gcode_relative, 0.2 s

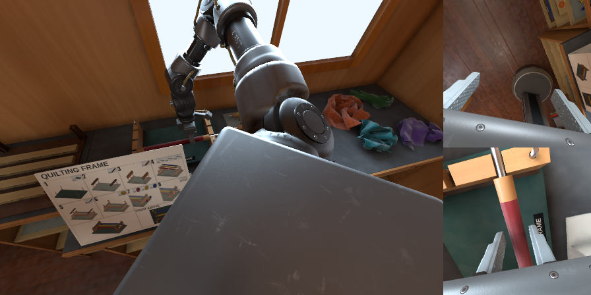R 424 -461 110, 0 0 -100, -66 75 0, 37. L 539 332 417, 0 0 -100, 0 -100 0, 110. Base. Head -64 53. Camera 84 -68 701, 26 -55 -80, -90 -44 0

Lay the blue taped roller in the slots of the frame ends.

T1 G91 G1 X-10.0 Y-13.4 Z30.8
